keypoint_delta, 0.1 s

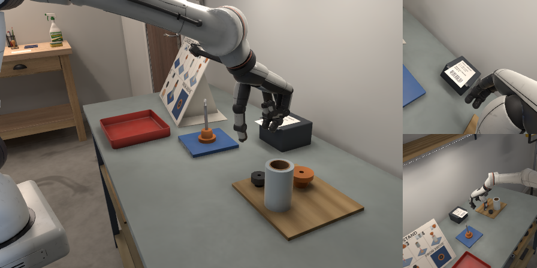R 123 334 765, -2 100 1, 79 1 61, 75, tips 21 19 176, 34 114 178, 9 114 177, -14 57 93, -30 55 85. Base. Camera 1271, -2 41 91, 100 6 0

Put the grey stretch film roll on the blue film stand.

R511491450497500507509500490t500500500i500500500m500500500r500501500l500500500
